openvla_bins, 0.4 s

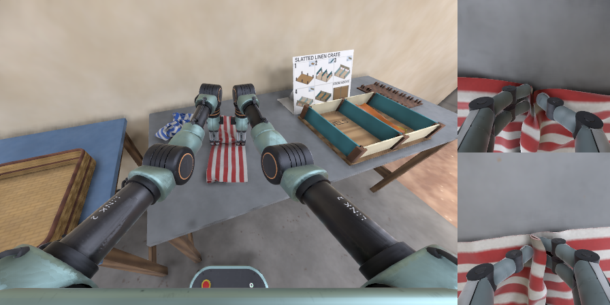R 55 -55 736, 0 69 73, -1 73 -69, 3, tips 0 -9 143, 12 11 145, -12 11 145. L -64 -56 736, 1 69 72, -1 -72 69, 6, tips 0 12 144, 12 -11 146, -12 -12 145. Base. Head 0 48. Camera 527, 0 -67 -74

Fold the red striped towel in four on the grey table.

128 128 128 128 128 128 0 128 140 122 128 118 125 128 119 125 129 128 128 128 128 128 0 128 115 122 128 138 124 128 138 125 128 128 128 128 128
